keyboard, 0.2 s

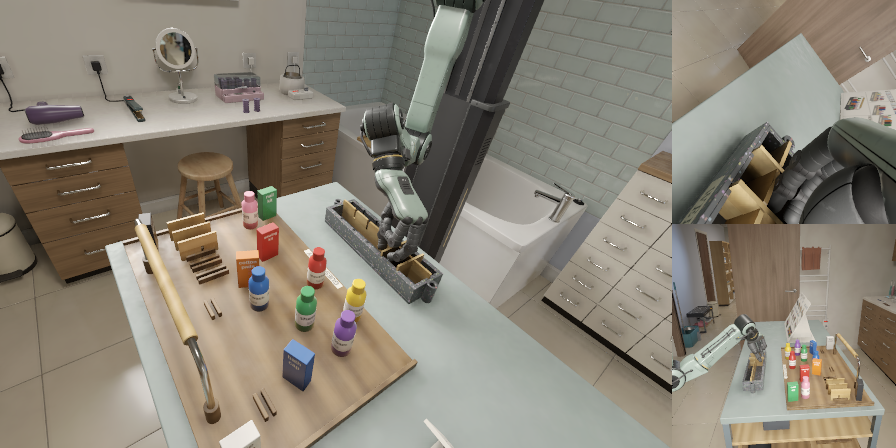R 174 465 542, -18 97 -19, 59 -4 -81, 17, tips 19 38 149, 31 74 150, 9 75 150, -14 48 79. Base. Camera 527, 7 61 79, 99 -12 0

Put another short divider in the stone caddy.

> r8 x1
